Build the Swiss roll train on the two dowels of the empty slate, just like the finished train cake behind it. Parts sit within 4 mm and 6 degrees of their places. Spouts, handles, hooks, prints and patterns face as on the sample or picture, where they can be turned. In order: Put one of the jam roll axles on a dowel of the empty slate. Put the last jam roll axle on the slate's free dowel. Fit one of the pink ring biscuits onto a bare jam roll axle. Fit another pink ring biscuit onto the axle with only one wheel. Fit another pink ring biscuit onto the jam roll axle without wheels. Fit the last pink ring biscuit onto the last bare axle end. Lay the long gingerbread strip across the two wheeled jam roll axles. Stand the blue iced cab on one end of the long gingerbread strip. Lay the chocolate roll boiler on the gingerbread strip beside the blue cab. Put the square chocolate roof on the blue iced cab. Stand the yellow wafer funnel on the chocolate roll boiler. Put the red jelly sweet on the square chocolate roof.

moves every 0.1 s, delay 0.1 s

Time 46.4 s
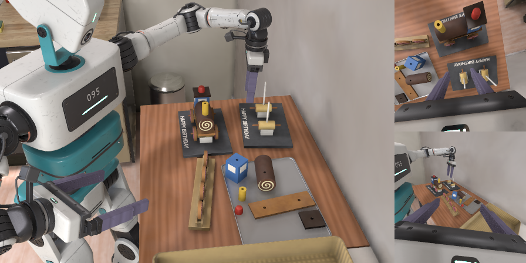C537 R461653406562535570576496435128e375689375 L537691547497600500503500600065e492641602

L471514454499501496500
L472514454499501496500
L472514454499501496500
L471514454499501496500e517491478
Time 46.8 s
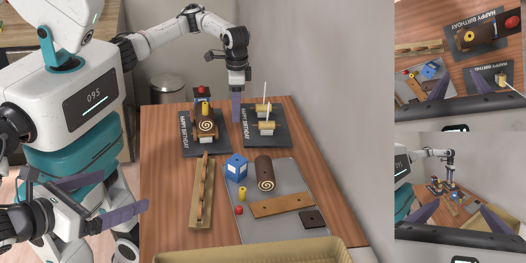C537 R461653405562535570575496435128e375689375 L525697528504600500505500600065e497640596

L471513454499502496500e519490473
L472512455499502496500
L472513455499501496500
L473512457499501495500
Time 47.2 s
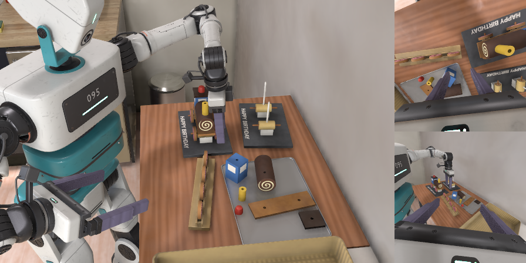C537 R461653405563535570575496435128e375689375 L513702508511599500507499600065e507636581

L475513462499501496500
L479513468499501497500
L487512478
L493510488499500499500
